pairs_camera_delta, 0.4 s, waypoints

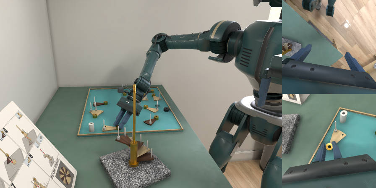R -99 137 940, -50 85 -17, -70 -28 65, 22. L 348 36 501, -2 93 37, 63 30 -72, 110. Base. Camera 504, 2 -93 -37

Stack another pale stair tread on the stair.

R: position x=+12 y=-102 z=-77 rotation rx=-3.7 ry=-0.1 rz=+3.9 grip=-22 | base forward=+0 left=+0 turn_left=+0.0
